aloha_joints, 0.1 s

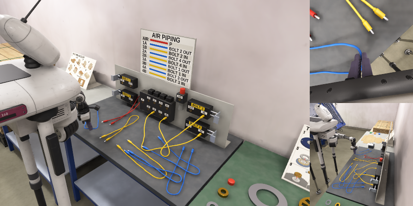R joints -115 86 88 140 -91 -83 9, 500 195 912, 17 -12 -98, -56 -83 1, 5. Torso joints 649. Base. Camera -150 -853 1705, 69 57 -46, 65 -76 4
[-2.002, 1.494, 1.537, 2.439, -1.587, -1.446, 0.163, 0.04, 0.649, 0.000, 0.000, 0.000]

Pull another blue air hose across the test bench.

[-2.022, 1.451, 1.645, 2.488, -1.473, -1.414, 0.131, 0.00, 0.649, 0.000, 0.000, 0.000]
